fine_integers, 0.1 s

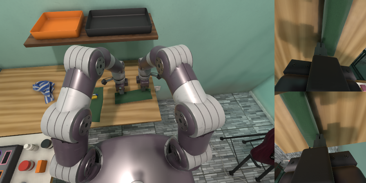R 471 -93 805, 0 0 -100, 100 0 0, 2. L 459 51 803, -1 1 -100, -100 0 1, 2. Base. Head -6 56. Camera 14 -7 1461, 55 -5 -83, -10 -100 0
47054,-9287,80509,22244,22170,65,192,45907,5149,80320,22119,-22226,-216,190,0,0,0,-989,9797

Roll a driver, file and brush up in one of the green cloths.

47047,-9317,80514,22235,22160,88,0,45884,5144,80337,22130,-22247,-182,0,0,-2,0,-969,9790
